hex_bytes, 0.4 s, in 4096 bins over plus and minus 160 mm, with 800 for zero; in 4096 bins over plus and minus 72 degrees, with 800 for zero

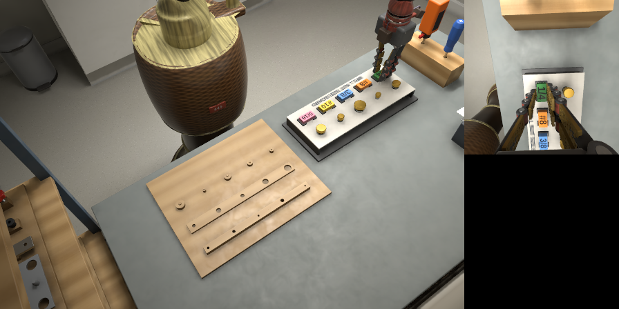R 380 821 868, 0 100 0, 54 0 -84, 24. Base. Camera 891, -8 81 58, 100 9 0

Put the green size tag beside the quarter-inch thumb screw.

8027F77DC8037FD7FF8B6800800800
